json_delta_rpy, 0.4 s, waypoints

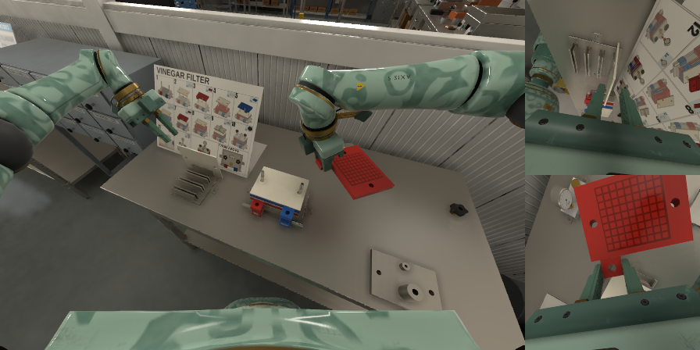R 459 -162 165, 11 -33 -94, -96 -29 0, 31. L 581 291 154, -19 -50 -85, 93 -38 1, 26. Base. Head 0 52. Camera 143 0 512, 61 0 -79, 0 -100 0

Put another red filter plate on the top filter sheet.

{"right": {"position": {"x": -45.4, "y": 113.9, "z": 6.5}, "rotation": {"roll": 0.4, "pitch": 0.2, "yaw": 27.0}, "grip": 0.00}, "left": {"position": {"x": 0.0, "y": -0.2, "z": 0.2}}, "base": {"forward": 0.1, "left": 0.0, "turn_left": 0.0}}
